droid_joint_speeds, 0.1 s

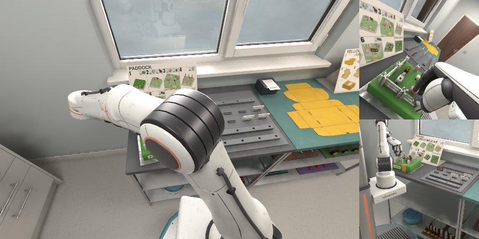R joints -63 29 89 -67 109 99, 414 394 151, 3 -8 -100, 45 -89 8, 7, tips 21 51 177, 33 80 178, 9 80 178, -15 60 80, -31 59 73. Torso joints 501. Base. Camera 17 171 743, 64 9 -76, 14 -99 0

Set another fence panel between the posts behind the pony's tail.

[0.25, -0.46, 0.60, 0.02, -0.58, -0.06, 0.90, -0.001, 0.014, 0.000, 0.000, 0.000, 0.000, 0.000, 0.000, 0.000, 0.001, 0.017, -0.015, 0.011, -0.017, 0.046, -0.001, 0.000, 0.000, 0.00]
